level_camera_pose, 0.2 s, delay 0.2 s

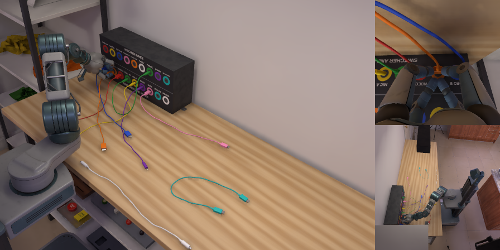R -341 945 1627, 51 64 57, -21 -55 81, 14, tips 0 -23 157, 24 0 157, 0 10 151, -10 0 151. Base. Camera 1026, 3 62 79, 100 -5 0
R415736657551564557479445581014t500500500i500500500m500500500r500500500 B500500500

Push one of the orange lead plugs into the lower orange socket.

R416736658551564558480444580001t501517491i471503483m500488492r512500493
